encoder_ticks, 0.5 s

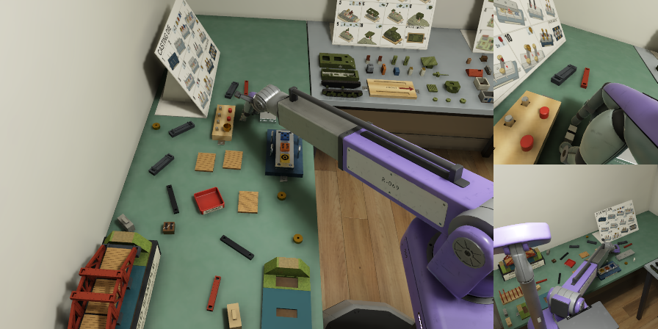R joints 54 74 239 -17 -33 61, 543 -677 24, 40 -4 -91, -9 -100 0, 13, tips 15 24 121, 15 69 123, 6 36 86, -9 31 77, -18 32 70. Torso joints 702. Base. Camera 473 401 975, 3 -66 -75, -100 -7 2
2659,2888,239,1852,1677,2739,13,15,24,121,15,69,123,6,36,86,-9,31,77,-18,32,70,702,0,0,2048

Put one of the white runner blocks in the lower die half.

2659,2885,241,1850,1680,2742,14,15,27,122,15,70,123,6,36,87,-9,32,78,-18,33,71,702,0,0,2048
